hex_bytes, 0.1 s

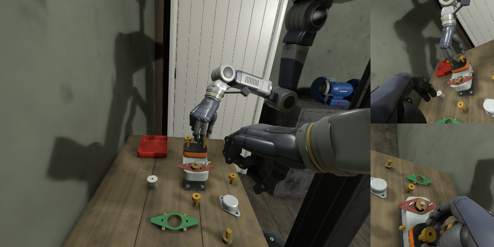R 86 294 568, 0 100 1, -60 1 -80, 29, tips 15 25 125, 24 69 125, 7 68 125, -10 41 65, -22 39 59. L 126 208 277, -17 95 27, 50 31 -81, 55, tips 15 -12 124, 24 -82 125, 6 -82 126, -10 -40 66, -21 -39 60. Base. Camera 430, 2 39 92, 100 -6 0

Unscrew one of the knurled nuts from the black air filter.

8017FE805801805A33B2D8008008008008008008008008008007F280B8008008008008008008008008006CB800800800800800800800800800800800800800800800800800800
